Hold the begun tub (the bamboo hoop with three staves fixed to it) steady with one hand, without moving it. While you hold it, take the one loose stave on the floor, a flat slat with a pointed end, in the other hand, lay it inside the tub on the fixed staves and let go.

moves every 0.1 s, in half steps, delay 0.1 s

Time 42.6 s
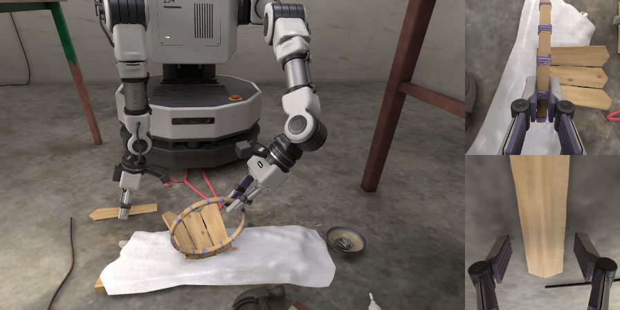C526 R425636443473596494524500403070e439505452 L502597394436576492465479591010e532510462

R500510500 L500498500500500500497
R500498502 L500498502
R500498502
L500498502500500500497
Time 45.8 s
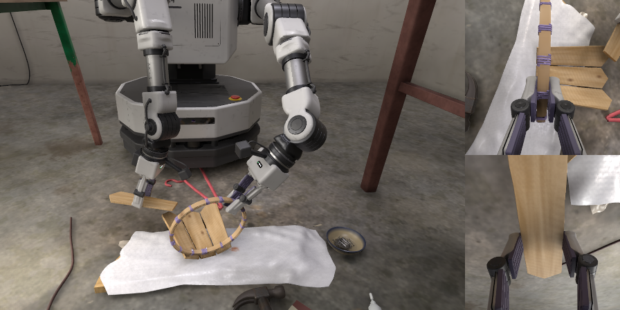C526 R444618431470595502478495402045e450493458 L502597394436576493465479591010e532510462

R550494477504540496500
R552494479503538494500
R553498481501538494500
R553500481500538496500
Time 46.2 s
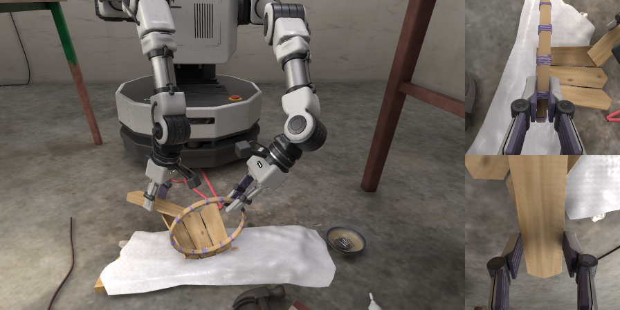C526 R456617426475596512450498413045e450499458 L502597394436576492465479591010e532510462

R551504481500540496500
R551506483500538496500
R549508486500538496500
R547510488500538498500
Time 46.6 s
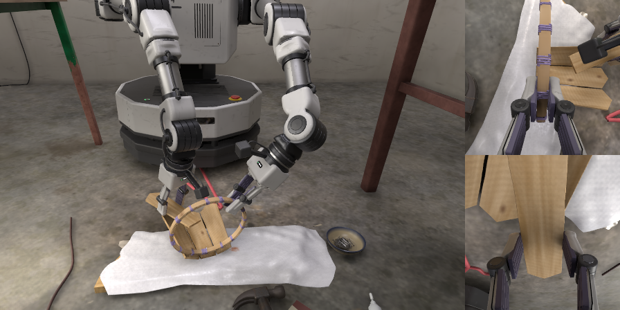C526 R465618423480596518431499428045e450505458 L502597394436576492465479591010e532510462

R543512490500540498500
R539516492500540498500
R535518493498538498500
R532522495498536498500
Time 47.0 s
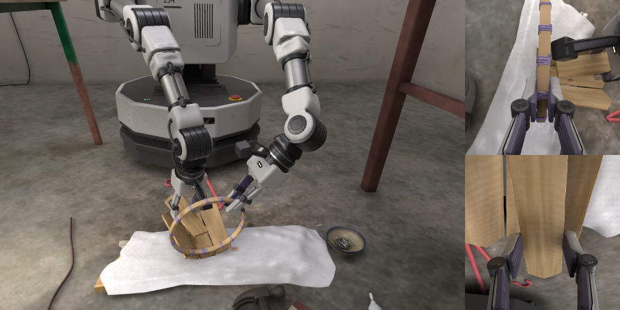C526 R474622421487596523412500453045e450518459 L502597394436576492465479591010e532510462

R528526497500524498500
R522530500500512498500
R512520503
hold
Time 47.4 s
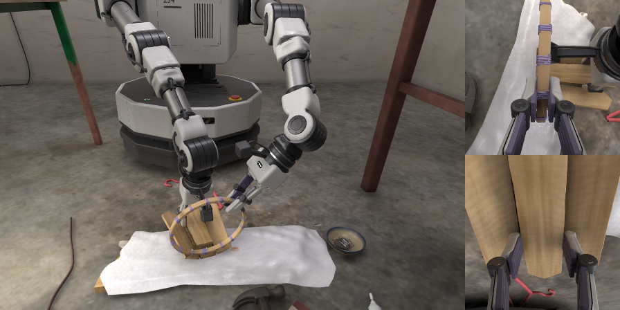C526 R479627420491596525407501463045e449530461 L502597394436576493465479591010e532510462

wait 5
R500496502
hold
hold
hold
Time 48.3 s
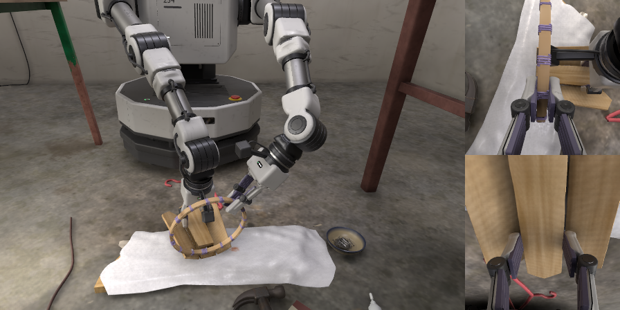C526 R479627420491597524407501463045e449529461 L502597394436576493465479591010e532510462

R498500502
R498504502
R498508502
R500508500
R500510502
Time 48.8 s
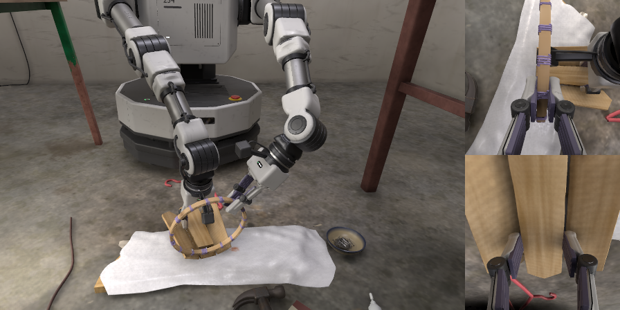C526 R479628420491597525407501463045e449531462 L502597394436576493465479591010e532510462

R498508502
R498496504
hold
hold
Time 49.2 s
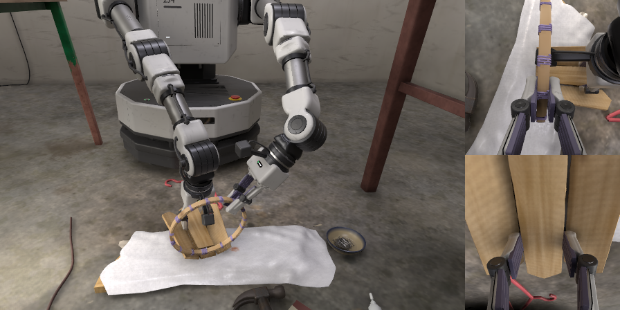C526 R479629420491597524407500463045e448533462 L502597394436576493465479591010e532510463

hold
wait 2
R498498502500500500510
R498496502500500500506
hold
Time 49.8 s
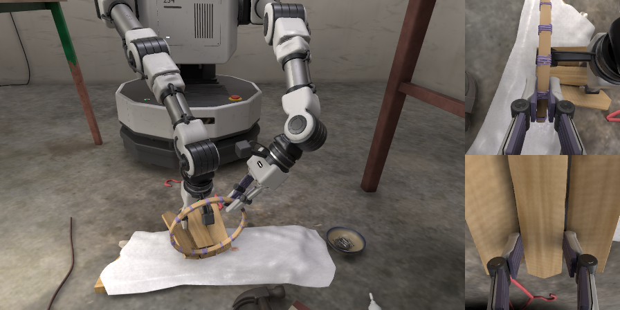C526 R479629420491597524407500463053e448533462 L502597394436576492465479591010e532510462

hold
R500496502500500498507
hold
R498496502500500500500
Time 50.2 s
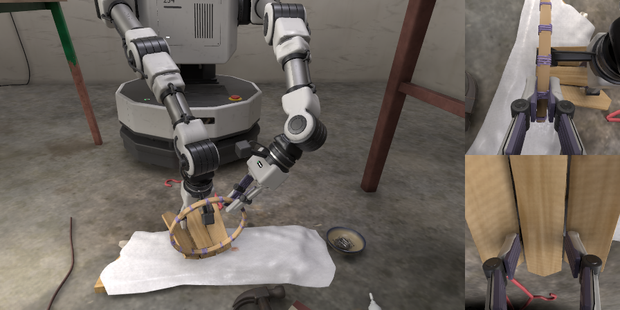C526 R479628420491597525407501463051e448532462 L502597394436576493465479591010e532510462

hold
hold
hold
hold
R500484498500500500503
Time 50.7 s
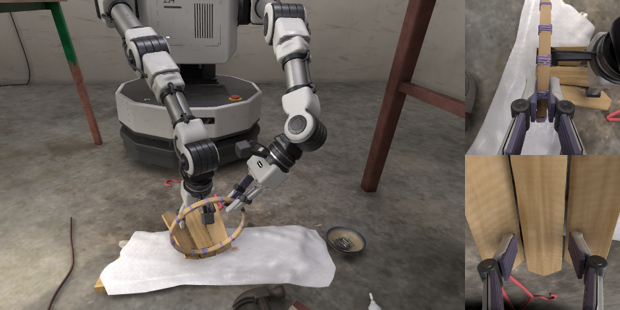C526 R479628420491597525407501463058e448532462 L502597394436576492465479591010e532510462

R497468494500500500514 L500498502500500500520
R489446493
R478430496500500500517 L500498502500500500540
R460420498 L500496502500500500535
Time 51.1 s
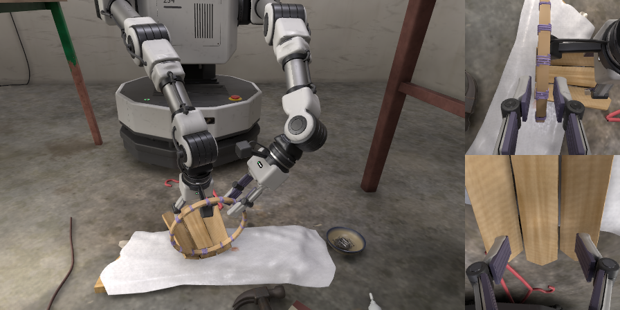C526 R477619419491597524407501463083e449518459 L502597394436576493465479591050e532510462

R446416497500500500513 L504492502500500500540
R432418498 L516476503
R424424499 L533458505498500498525
R422436499 L549438508
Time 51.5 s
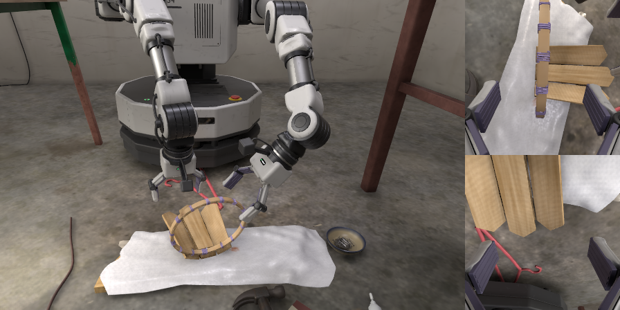C526 R467605419491597524407501463096e448499456 L505594394436576493465479591093e533508462

R426450499 L557430509500500500500
R442464497 L551436507
R458478498 L539452505
R476490500 L520472504
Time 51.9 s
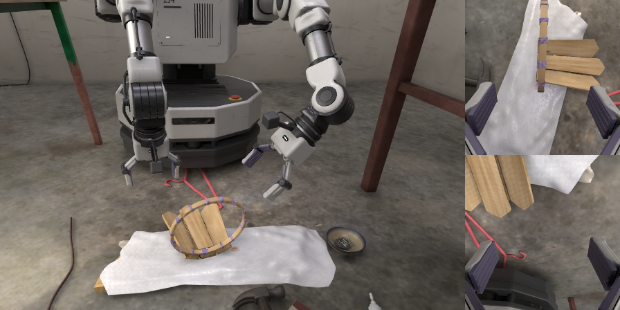C526 R453596418492597524407501463096e440484454 L516581395436576492465480591096e540494464

R490496501
hold
R500498500
hold
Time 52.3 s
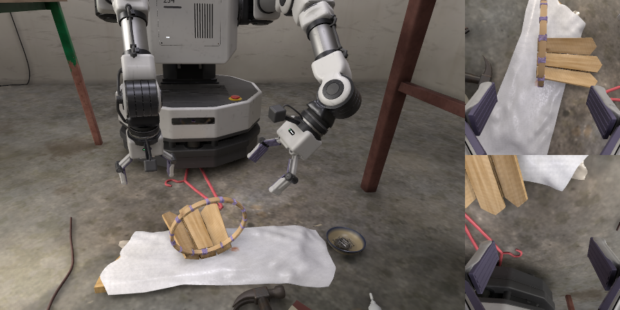C526 R451595418491597524407501463096e440484454 L517580396436576492465479591096e541493464

hold
hold
R500500500
hold
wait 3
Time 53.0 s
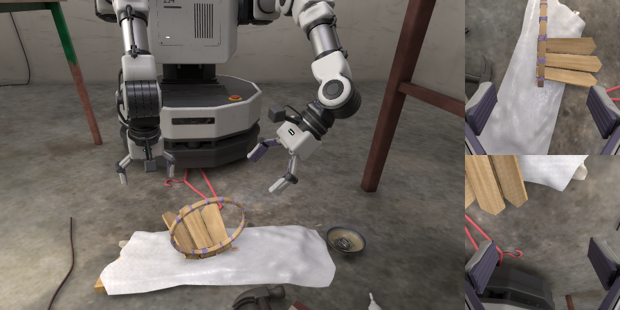C526 R451596418491597524407501463096e440484454 L517580396436576492465479591096e541493464

hold
hold
hold
hold
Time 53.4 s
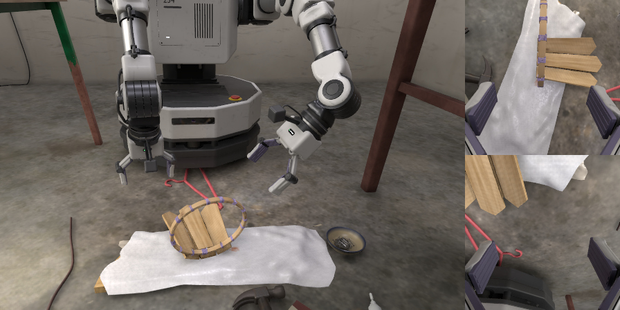C526 R451596418491597524407501463096e440484454 L517580396436576492465479591096e541493464

hold
hold
hold
hold
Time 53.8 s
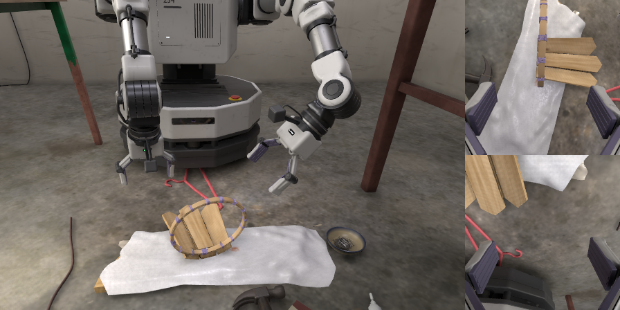C526 R451596418491597524407501463096e440484454 L517580396436576492465479591096e541493464

done
